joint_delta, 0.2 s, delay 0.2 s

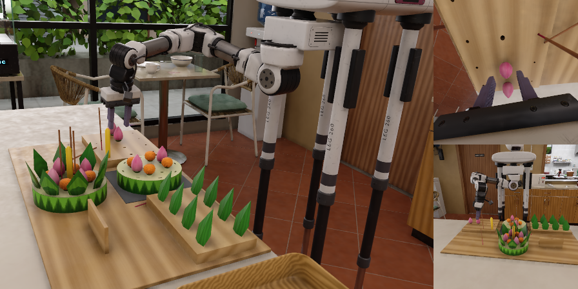R joints 79 102 -92 109 -89 89 -66, 673 -237 93, 1 -20 -98, 99 11 -1, 42. Torso joints 629. Base. Camera 1108 1036 517, -50 -79 -34, -85 52 6

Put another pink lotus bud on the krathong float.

R500499496499496498504500 B500500500
